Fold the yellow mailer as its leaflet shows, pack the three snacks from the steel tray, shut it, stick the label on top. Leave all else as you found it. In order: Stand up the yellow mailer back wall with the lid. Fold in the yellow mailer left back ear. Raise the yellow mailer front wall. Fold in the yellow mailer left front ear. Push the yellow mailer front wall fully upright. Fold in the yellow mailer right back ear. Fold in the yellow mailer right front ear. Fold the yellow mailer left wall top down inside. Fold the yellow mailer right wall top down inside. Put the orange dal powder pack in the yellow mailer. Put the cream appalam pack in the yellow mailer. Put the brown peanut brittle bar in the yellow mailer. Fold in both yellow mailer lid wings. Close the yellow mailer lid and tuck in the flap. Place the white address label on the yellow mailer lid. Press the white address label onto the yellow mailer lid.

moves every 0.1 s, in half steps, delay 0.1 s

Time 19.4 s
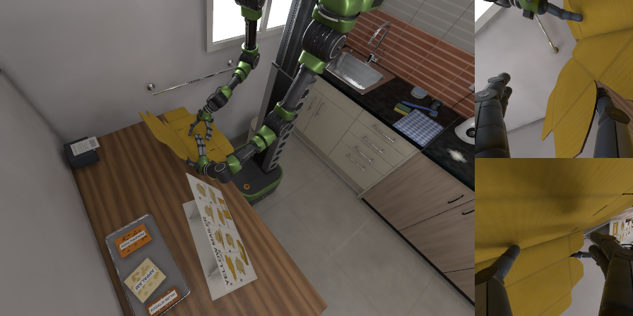C555 R469740452479555419584468457109t500437646i512563647m488563647e536682562 L466718411443497582451581469126t500575646i512426647m488426647e565681428

L568550479486494476500
L567526513493490482500
L561492541500494490500
Rt500486495 L551470564503498497500
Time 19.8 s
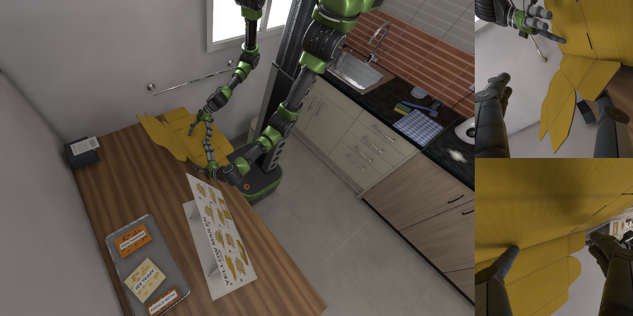C555 R469740451479555419584468457110t500436646i512563647m488563647e536682562 L477724408441510580462584461126t500575646i512426647m488426647e571682431

L535470579506500501500
L509480588507502502500t500499500
L480490587508502501500
L453502579508502501500
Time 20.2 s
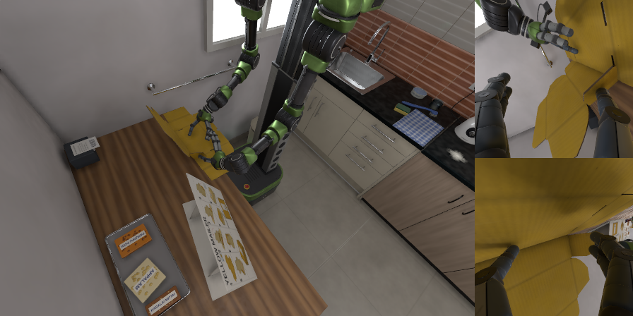C555 R469740451479555419585468457110t500436645i512563647m488563647e536682562 L483719421441508580462585463126t500576645i512426647m488426647e581685442

L432514565508502501500t500498500
L419528542
L416536524506500501500
Rt500488497 L439530510
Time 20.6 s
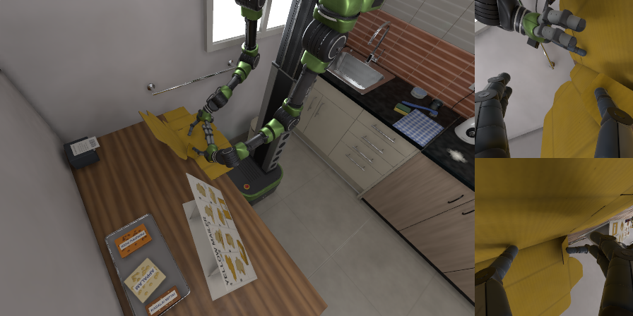C555 R469740451479555419585468457112t500434645i512563647m488563647e536682562 L472722431442505581461586467126t500574645i512426647m488426647e579685443

hold
Rt500489497 Lt500501500
L497502500
R501520504 L497500500500500500500t500502500
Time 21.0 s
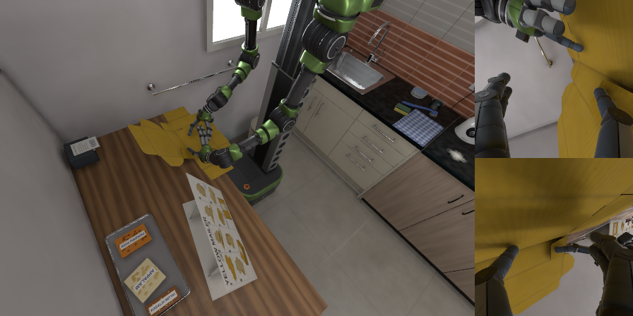C555 R469740452479555419585468457111t500435645i512563647m488563647e536682562 L467725432442504581461587468126t500574646i512426647m488426647e574684439

hold
Lt500502500
Rt500489497
hold
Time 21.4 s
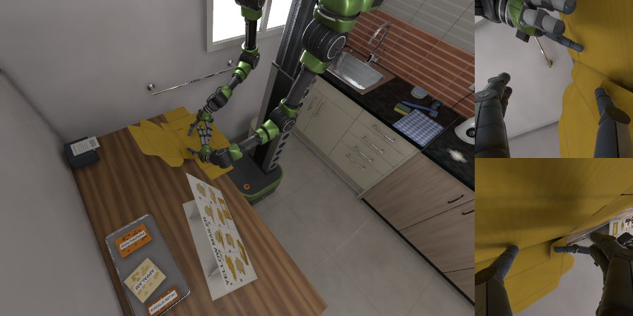C555 R469740452479555419585469457111t500435645i512563647m488563647e536682562 L467725432442503581461587468126t500575646i512426647m488426647e574684439

Rt500490497 L496502498
L496504498t500501499
hold
hold
Rt500490497
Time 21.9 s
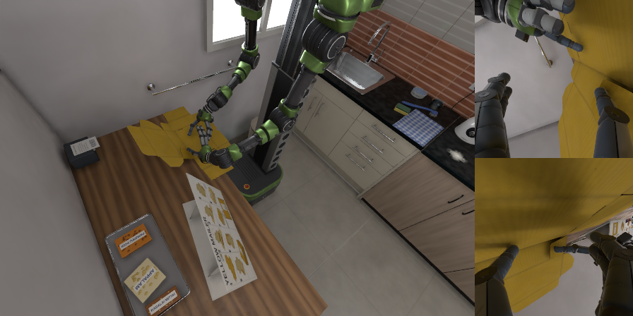C555 R469740452479555419585469457111t500435646i512563647m488563647e536682562 L466725431442503581461587468126t500575646i512426647m488426647e573684439

hold
Rt500491497
L521494501508504504500t500502499
L564482503520514512500
R504508505 L603474504533522519500
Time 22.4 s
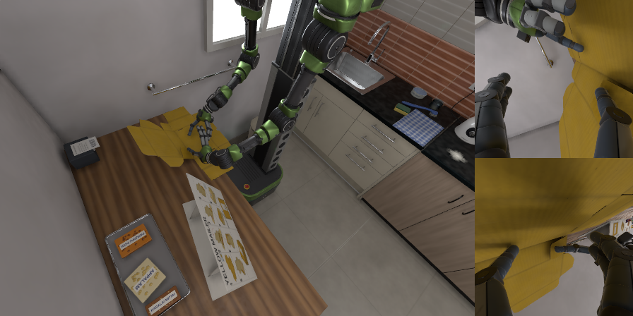C555 R469740452479555419585469457110t500435645i512563647m488563647e536682562 L468724431443501582460587471126t500576645i512426647m488426647e573684439

R510488502 L623470506540526524500
R509480505508492488500 L621476516538524521500t500499500
R508478509523474487500t500494498 L608490536527518514500t500499501
R503482513537454483500t500504501 L598504555516514507500
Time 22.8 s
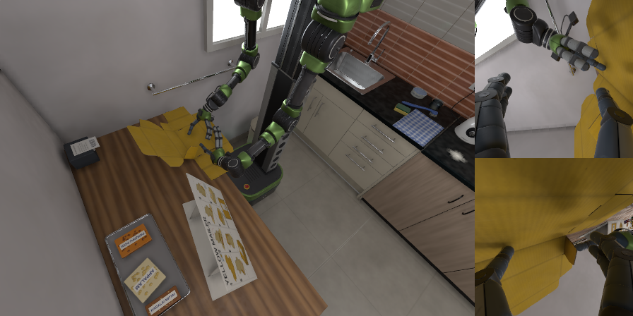C555 R470739452483558420584467458119t500427643i512563647m488563647e537682562 L488720433455477586447585495126t500576645i512426647m488426647e579685441

R500486516549438481500t500508503 L598514568511512501500
R498488517555428479500t500508503 L602518572510512500500t500499500
R494488515556422481500 L604520575510512500500
R490488516556420478500 L604522575510512500500
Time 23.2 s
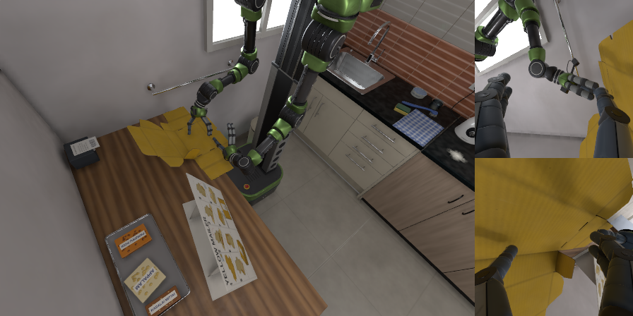C555 R470737455515578439592466479112t500434645i512563647m488563647e535684553 L505721444461471587446584504126t500575646i512426647m488426647e588686449

R485486517552418476500t500501500 L600530576510510500500
R483486517553418473500 L589544572510504500500
R478486515549416471500 L557576562506494501500
R473486511547416470500 L521600545504480502500
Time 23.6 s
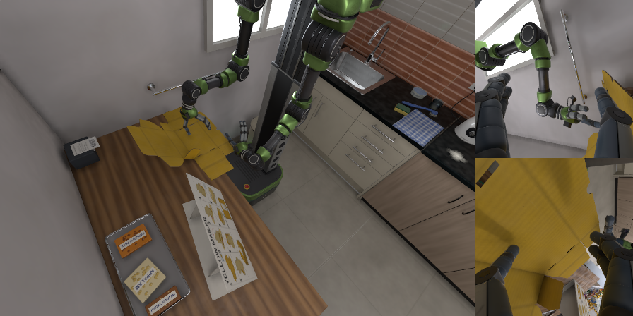C555 R468735458547586480588455511110t500436646i512563647m488563647e520686535 L521727457464466587447584511126t500575645i512426647m488426647e597685460

R469486507545418469500 L477594513512462508500
R470488501543424471500 L450566486520452515500
R479498499529448479500 L454534478518460513500
R488510502517474489500 L473514486509476508500
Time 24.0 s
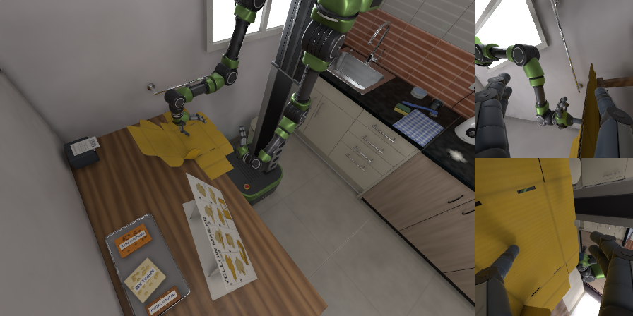C555 R463733460560575528567434534110t500436646i512563647m488563647e503681516 L517741458450456575440580507126t500575645i512426647m488426647e595685457

R498522504
R502524506 L501496504
R505522506 L497482515498496507500
L488464527497496512500
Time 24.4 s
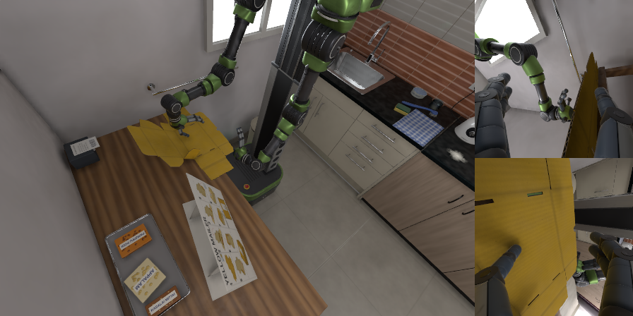C555 R462734460559573534564432536106t500440646i512563647m488563647e498678511 L515742457446453570438578504126t500575645i512426647m488426647e593685454

Rt500494499 L479450538494496518500
Rt500492499 L474444538491498518500
Rt500491498 L468444533490498516500
Rt500489498 L462442523491498515500t500498501
